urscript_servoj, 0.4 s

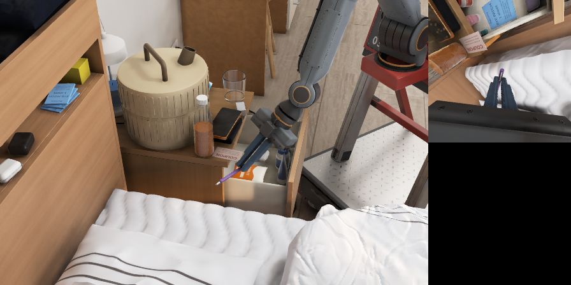R joints -12 29 124 67 -19 105, 741 48 605, 59 -18 -79, -16 93 -34, 9. Torso joints 350. Camera 1400 1072 1638, -38 -69 -62, -86 50 -3
servoj([-0.2094, 0.5143, 2.1604, 1.1610, -0.3318, 1.8367])
rq_move(238)
set_torso([0.350])

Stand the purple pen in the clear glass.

servoj([-0.1075, 0.3303, 2.3055, 1.3718, -0.3448, 1.1138])
rq_move(255)
